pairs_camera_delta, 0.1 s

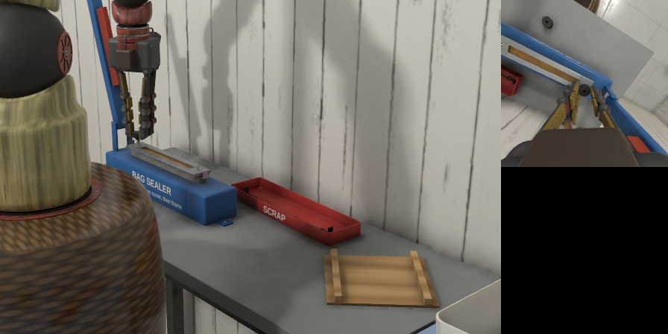R -227 -82 1619, 0 94 33, -94 -11 31, 24. Camera 576, 0 -94 -33

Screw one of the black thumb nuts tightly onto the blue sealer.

position x=-1 y=+8 z=+1 rotation rx=-0.2 ry=+0.0 rz=+0.0 grip=-4
